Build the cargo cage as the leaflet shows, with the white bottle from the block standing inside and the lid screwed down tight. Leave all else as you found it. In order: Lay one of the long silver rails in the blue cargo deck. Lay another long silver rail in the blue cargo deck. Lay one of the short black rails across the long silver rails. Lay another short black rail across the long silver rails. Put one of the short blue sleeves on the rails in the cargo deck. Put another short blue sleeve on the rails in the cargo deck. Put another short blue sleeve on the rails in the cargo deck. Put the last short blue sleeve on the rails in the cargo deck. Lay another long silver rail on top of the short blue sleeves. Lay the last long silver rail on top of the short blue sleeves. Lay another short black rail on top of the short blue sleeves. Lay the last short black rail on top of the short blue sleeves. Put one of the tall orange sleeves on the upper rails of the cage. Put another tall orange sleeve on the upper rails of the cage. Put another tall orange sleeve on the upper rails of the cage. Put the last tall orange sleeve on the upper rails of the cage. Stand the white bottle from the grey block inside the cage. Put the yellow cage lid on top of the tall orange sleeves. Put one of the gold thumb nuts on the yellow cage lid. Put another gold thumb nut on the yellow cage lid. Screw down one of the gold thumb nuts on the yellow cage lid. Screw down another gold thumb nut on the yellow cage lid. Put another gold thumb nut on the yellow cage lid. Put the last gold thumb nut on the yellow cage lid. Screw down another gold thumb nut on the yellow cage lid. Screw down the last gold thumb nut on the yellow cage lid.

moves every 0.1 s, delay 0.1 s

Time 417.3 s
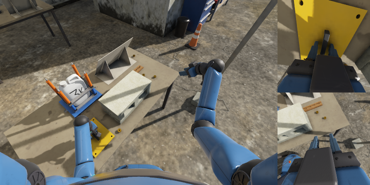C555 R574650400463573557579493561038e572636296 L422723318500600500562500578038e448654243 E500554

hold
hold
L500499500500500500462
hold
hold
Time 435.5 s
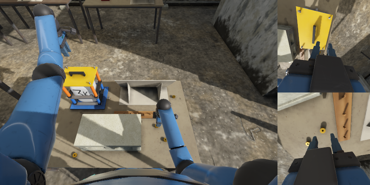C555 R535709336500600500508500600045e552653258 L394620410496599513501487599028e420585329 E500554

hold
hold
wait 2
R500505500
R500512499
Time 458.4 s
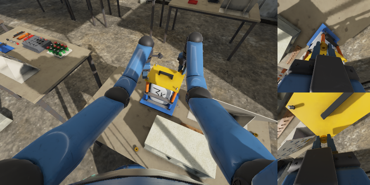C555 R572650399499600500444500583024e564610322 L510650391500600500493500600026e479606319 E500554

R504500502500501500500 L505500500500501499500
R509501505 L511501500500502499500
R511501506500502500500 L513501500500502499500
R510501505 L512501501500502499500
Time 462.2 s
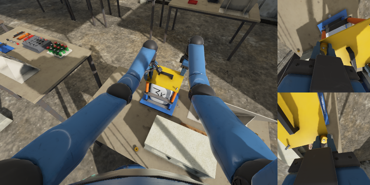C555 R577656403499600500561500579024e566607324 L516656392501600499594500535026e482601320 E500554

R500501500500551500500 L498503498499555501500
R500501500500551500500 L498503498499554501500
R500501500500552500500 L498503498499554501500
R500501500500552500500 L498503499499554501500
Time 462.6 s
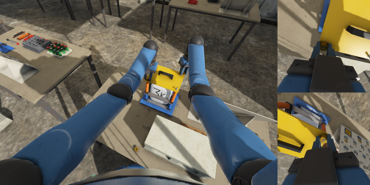C555 R577657403500600501599500513024e566608324 L517656392500600500590500456026e482601320 E500554

R500501500500552500500 L497503499500555501500
R499501500500552500500 L497503499500555501500
R499501500500552500500 L497503499500554501500
R500501500500552500500 L497503499500554501500
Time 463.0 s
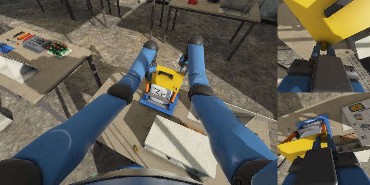C555 R577657403500600501579500439024e566608324 L517656392499600500528500404026e482601320 E500554

R500501500500552500500 L497503499500554501500
R500501500500552500500 L497503500500554501500
R500501500500552500500 L497503500500554501500
R500501500500552500500 L497503500500554501500
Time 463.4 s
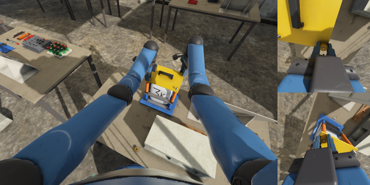C555 R577657403501600500522500402024e566607324 L517656392499600501459500409026e483602319 E500554

R499501500500552500500 L497503500500554500500
R499501500500552500500 L498503500500554500500
R499501500500551500500 L498503500500554500500
R499501500500551500500 L498503500500550500500
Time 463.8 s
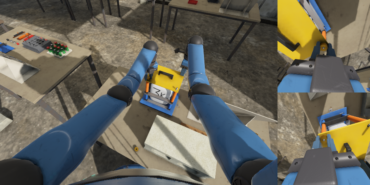C555 R577657403501600500438500422024e566607324 L517657392500600501403501478026e482603319 E500554

R499501500500552500500 L498503500500531500500
R499502500500549500514 L498503500500512500514
R499502500500531500512 L498503500500504500510
R499502500500512500500 L498503500500502500500
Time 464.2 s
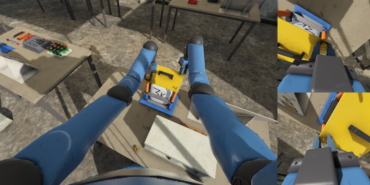C555 R577657403500600499401500483024e566606324 L516657392501600501401500516026e482603319 E500554

hold
R500501500
hold
hold
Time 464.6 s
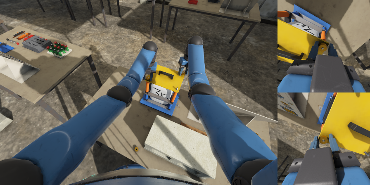C555 R577657402500600499401500488036e566607324 L516657392501600501402500517036e482604318 E500554

hold
hold
hold
hold
R499499500500478500500 L500500500500479500500
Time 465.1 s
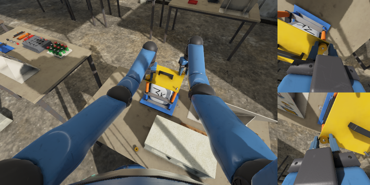C555 R577657402500600499401500488036e566607324 L516657392501600501402500517036e482604319 E500554

R500499500500457500500 L500499500500457500500
R500499500500449500500 L500499500500449500500
R500499500500449500500 L500499499500448500500
R500500500500449500500 L500499499500448501500
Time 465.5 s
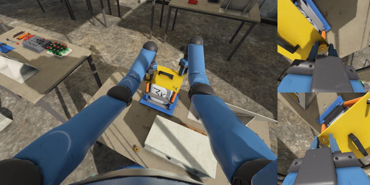C555 R577657402501600499420500440036e566607324 L516657392500600501406501467036e482603319 E500554

R500500499500448500500 L500500500500449501500
R500500499500448500500 L499500500500449500500
R500499500500449500500 L499499500500449500500
R500499500500449500500 L499499500500448500500
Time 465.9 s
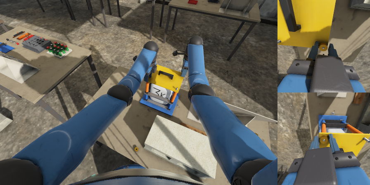C555 R577657402501600500476500403036e566607324 L516657392499600501448500414036e483603319 E500554

R500499500500449500500 L500499499500448500500
R500500500500448500500 L500499499500449500500
R500499500500448500500 L500499500500449500500
R500499500500449500500 L500499500500449500500
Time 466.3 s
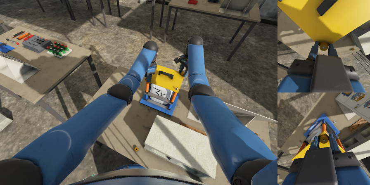C555 R577657402501600501560500420036e566608323 L516657391499600500534500406036e483602319 E500554

R500499500500449500500 L500500499500449500500
R499499499500449500500 L500500499500448500500
R499499499500449500500 L500500499500448500500
R500500500500448500500 L500499499500449500500
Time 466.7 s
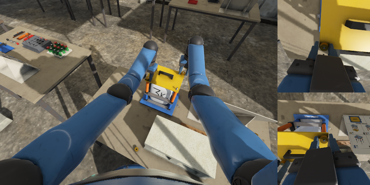C555 R577657403500600501597500476036e566608323 L516657391499600499586500448036e483601320 E500554

R500499500500448500500 L500499499500449500500
R500499499500449500500 L500500500500449500500
R500499499500449500500 L500500500500449500500
R500500500500449500500 L501499500500448500500
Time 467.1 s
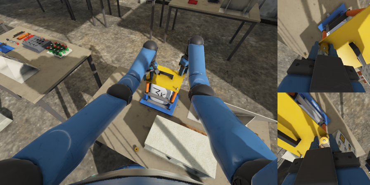C555 R577657402499600501580500560036e566607323 L516657391500600499594500533036e482602320 E500554

R500499500500449500500 L501499500500448500500
R500499499500448500500 L500499500500449500500
R500500499500448500500 L500499500500449500500
R500500499500449500500 L500499500500448500500
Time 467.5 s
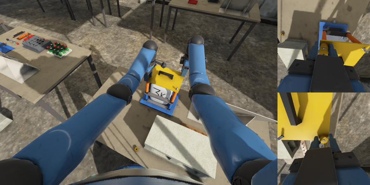C555 R577656402499600500514501599036e566607324 L516657392501600499543501590036e482602320 E500554

R500499500501449500500 L500499500500448500500
R500499500501448500500 L500500499500449500500
R500500499500452500500 L500500499500453500500
R500500499500470500500 L500499500500470500500
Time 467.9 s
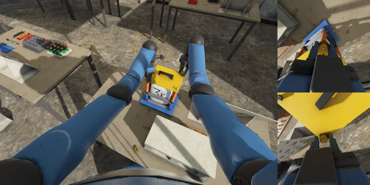C555 R577656402499600500440500580036e566607324 L516657392502600500467501594036e482603319 E500554

hold
hold
R500499500500500500464 L500500500500500500464
hold
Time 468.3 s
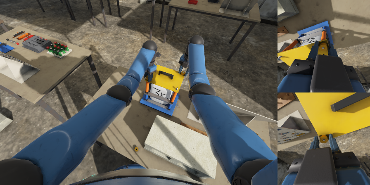C555 R577656402499600499421500562036e566607324 L516657392502600500443501582036e482603319 E500554

hold
hold
hold
hold
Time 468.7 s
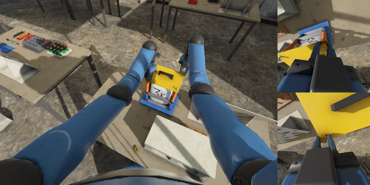C555 R577656402499600499421500561025e566606324 L516657392502600500443501582026e482603319 E500554

R499500500500504500500 L499499500501504500500
R499500500500522500500 L499500500501522500500
R499500500500541500500 L499500500500541500500
R500500500500549500500 L499500500500549500500
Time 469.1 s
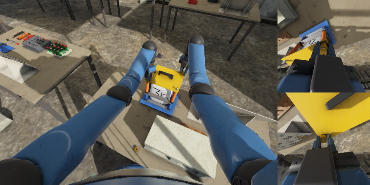C555 R577656402499600499437500578024e566606324 L516657392502600500463501593026e482603319 E500554

R500500500500551500500 L499500499500551500500
R499500500500552500500 L499500499500551500500
R499500500500552500500 L499500499500551500500
R500500500500551500500 L499500499500552500500
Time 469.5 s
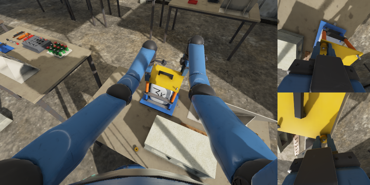C555 R577656402499600500510500599024e566607324 L516657392501600499538500592026e482602320 E500554

R500500500500551500500 L499500499500552500500
R500500500500551500500 L499500498500551500500
R499500500500551500500 L499500498500551500500
R499500500500551500500 L499500498500551500500
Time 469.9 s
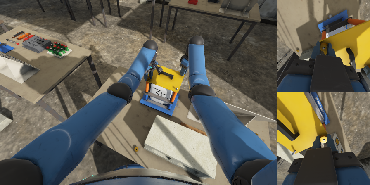C555 R577656402499600501577500564024e566608323 L516657392500600499592500538026e482601320 E500554

R499500500500552500500 L498500498500551500500
R500500500500552500500 L498500498500552500500
R500500500500551500500 L498500498499552500500
R500500500500551500500 L498500498499551501500
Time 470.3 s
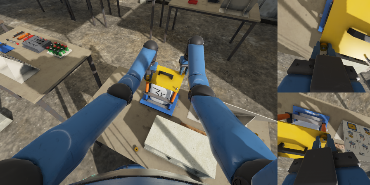C555 R577656402500600501600500490024e566608323 L516657392500600500592500461026e482601320 E500554

R500500500500551500500 L497500498499551501500
R500500500500551500500 L497500498499551500500
R500500500500551500500 L497500499500551501500
R500500500500552500500 L497500499500551501500
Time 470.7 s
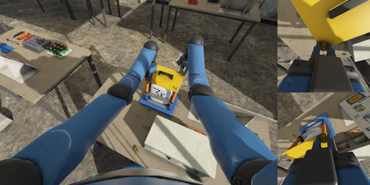C555 R577657402501600500564500423024e566608323 L517657392499600500539500408026e482601319 E500554

R500500500500552500500 L497500499500551501500
R500500500500551500500 L497500499500551501500
R500500500500551500500 L497500500500552501500
R500500500500551500500 L497500500500551501500
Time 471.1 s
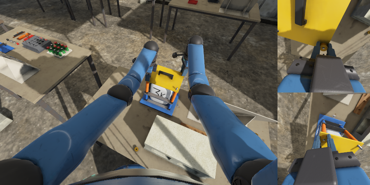C555 R577657402501600500491500400024e566607324 L517657392499600501462501407026e483602319 E500554

R499500500500552500500 L497500500500551500500
R499500500500552500500 L497500500500551500500
R499500500500551500500 L497500500500551500500
R499500500500551500500 L498500500500551500500
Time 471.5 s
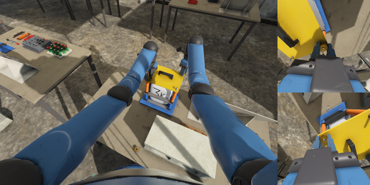C555 R577657402500600499423500436024e566607324 L516657392500600501408500461026e482603319 E500554

R499500500500548500514 L498500500500548500514
R499500500500531500512 L498500500500531500510
R499500500500512500500 L498500500500512500500
L499500500
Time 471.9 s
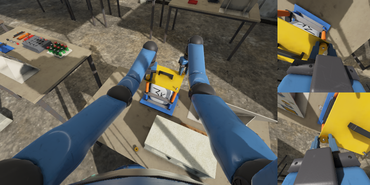C555 R577657402500600499401500487038e566606324 L516657392500600501401500517038e482603319 E500554

hold
hold
R501500499
hold
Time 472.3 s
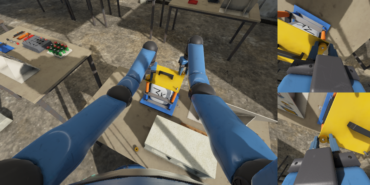C555 R577657402500600499401500488036e566606324 L516657392501600501402500517036e482603319 E500554

hold
hold
R500499500500479500500 L499500500500479500500
R500499500500457500500 L500499500500457500500
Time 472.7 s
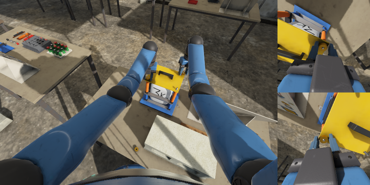C555 R577657402500600499401500488036e566606324 L516657392501600501402500517036e482603319 E500554

R500499500500449500500 L500499500500449500500
R500500500500449500500 L500499499500449500500
R500500500500448500500 L500500499500448501500
R500500499500448500500 L500500500500448501500
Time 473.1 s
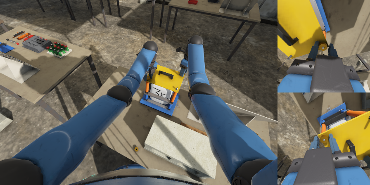C555 R577657402501600499433500426036e566606324 L516657392500600501414501449036e482603319 E500554

R500499499500449500500 L499499500500449500500
R500499500500449500500 L499499500500449500500
R499500500500449500500 L500500499500448500500
R499500500500449500500 L500499499500448500500
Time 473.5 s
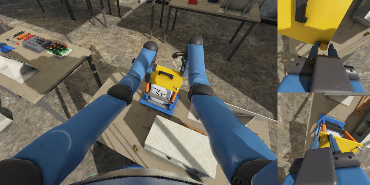C555 R577657402501600500515500401036e566607324 L516657392499600500485500401036e483602319 E500554

R500499500500448500500 L500500500500449500500
R500499500500448500500 L500499500500449501500
R500500499500449500500 L500499499500449500500
R500500500500449500500 L500500499500449500500
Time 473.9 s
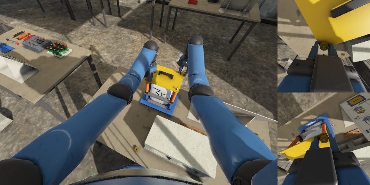C555 R577657402501600501574500433036e566608323 L516657392499600499551500414036e483601320 E500554

R500499500500448500500 L499501499500448500500
R500499500500448500500 L500499500500448500500
R500499499500449500500 L500500500500448500500
R500499499500449500500 L500499500500449500500
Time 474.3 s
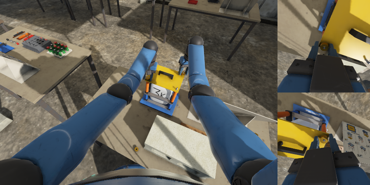C555 R577657402500600501599500515036e566608323 L516657392499600499599500485036e483601320 E500554

R500500500500448500500 L500500499500449500500
R500500500500448500500 L501500499500449500500
R500499500500449500500 L501500500500448500500
R500499499500449500500 L500499500500448500500
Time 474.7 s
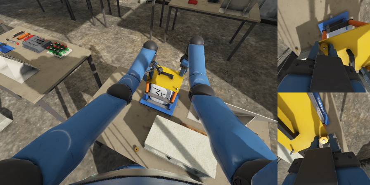C555 R577657403499600500559500581036e566607324 L516657391500600499580500559036e482601320 E500554

R500500499500449500500 L500499500500449500500
R500500499500449500500 L500500500500449500500
R500500500500449499500 L500499500500449500500
R500500500500448500500 L500499500500449500500
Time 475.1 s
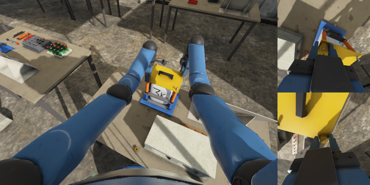C555 R577657402499600499486500599036e567607324 L516657392501600499515501599036e482602320 E500554

R499499499500448500500 L500500500500448500500
R500499499501452500500 L500500500500452500500
R500500500500471500500 L500499499500471500500
R500500500500490500500 L500499499500490500500
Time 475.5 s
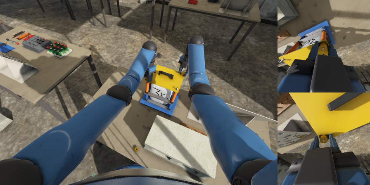C555 R577657402500600499424500565036e566607324 L516657392502600500446501584036e482603319 E500554

hold
R500500499500500500464 L500500500500500501464
hold
R500499500
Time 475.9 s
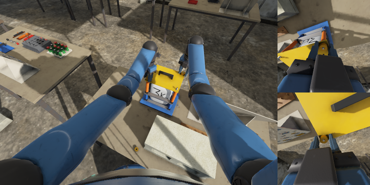C555 R577657402500600499421500561036e566607324 L516657392501600500443500582036e482603319 E500554

hold
hold
hold
R499499500500504500500 L499499500501504499500
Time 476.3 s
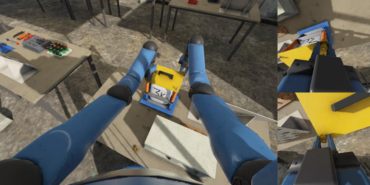C555 R577657402500600499421500562024e566606324 L516657392501600500443500582026e482603319 E500554

R499500500500522500500 L499500500501522499500
R499500500500541500500 L499500500500541500500
R500500500500549500500 L500500500500549500500
R500500500500551500500 L500500499500551500500
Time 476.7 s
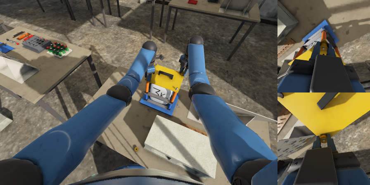C555 R577657402499600499453500588024e566606324 L516657392502600500482500598026e482603319 E500554

R499500500500552500500 L499500499500551500500
R499500500500551500500 L499500499500551500500
R499500500500551500500 L499500499500552500500
R500500500500551500500 L499500499500552500500
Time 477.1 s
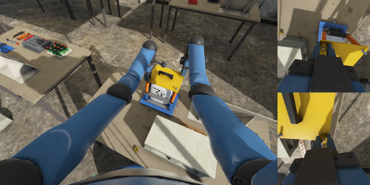C555 R577657402499600500529501596024e566607324 L516657392501600499556500583026e482602320 E500554

R500500500500552500500 L499500498500551500500
R500500500500552500500 L499500498500551500500
R500500500500551500500 L499500498500552500500
R500500500500551500500 L498500498500551500500
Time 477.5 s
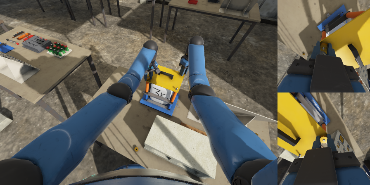C555 R577657402499600500588501547024e566608323 L516657392500600499598500519026e482601320 E500554

R500500500500551500500 L498500498499551500500
R500500500500552500500 L498500498499552500500
R500500500500552500500 L498500498500551500500
R500500500500551500500 L497500498500551500500
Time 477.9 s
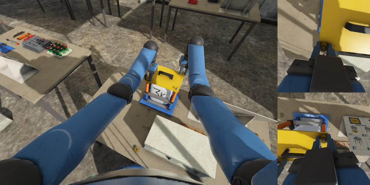C555 R577657402500600501596500471024e566608323 L517657392499600500583500444026e483601320 E500554

R500500500500551500500 L497500498499551501500
R500500500500551500500 L497500499499551501500
R500500500500551500500 L497500499500551501500
R500500500500552500500 L497500499500551501500
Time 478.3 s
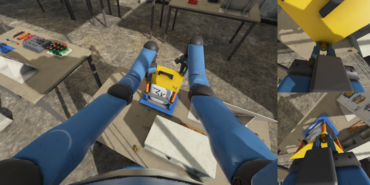C555 R577657402500600501548500412024e566608323 L517657392499600500520500402026e483601320 E500554

R500500500500552500500 L497500499500552501500
R500500500500551500500 L497500500500552501500
R500500500500551500500 L497500500500551500500
R499500500500551500500 L497500500500551500500
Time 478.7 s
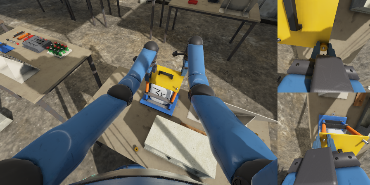C555 R577657402501600500472500404024e566607324 L517657392499600501444500417026e483602319 E500554

R499500500500551500500 L497500500501551500500
R499500500500552500500 L497500500501551500500
R499500500500552500500 L498500500500551500500
R499500500500548500514 L498500500500548500514
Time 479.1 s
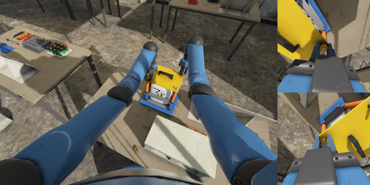C555 R577657402501600499412500452024e566607324 L516657392500600501402500480026e482604319 E500554

R499500500500530500512 L498500501500530500510
R499500500500512500500 L498500501500512500500
R499500500500503500500
hold
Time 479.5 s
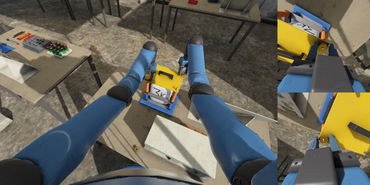C555 R577657402500600499401500488038e566607324 L516657392501600501402500518040e482603319 E500554

hold
R501499499
hold
hold
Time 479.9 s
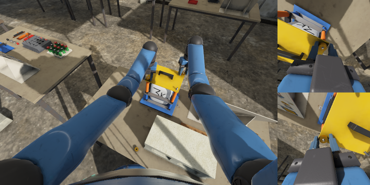C555 R577657402500600499401500488036e566607324 L516657392501600501402500518036e482604319 E500554

hold
hold
R500500500500478500500 L500499499500479500500
R500500500500457500500 L500499499500457500500
R500499500500450500500 L500500499500449500500
